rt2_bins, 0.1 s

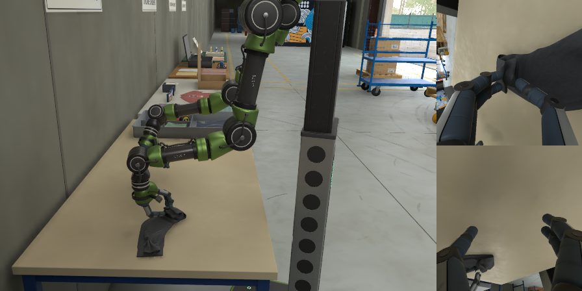R 559 37 902, -22 10 -97, -41 -91 0, 109, tips 0 -64 145, 12 63 147, -12 63 147. L 385 304 873, -33 -58 -74, 36 65 -67, 21, tips 0 19 146, 12 -19 147, -12 -18 147. Base. Camera -188 1463 1556, 29 -90 -32, -95 -31 2

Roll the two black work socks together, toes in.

0 128 128 128 128 128 128 33 128 128 128 128 128 128 128 128 128 128 127 131 133 125 128 172 128 130 128 128 126 128 128 126 128 128 128 128
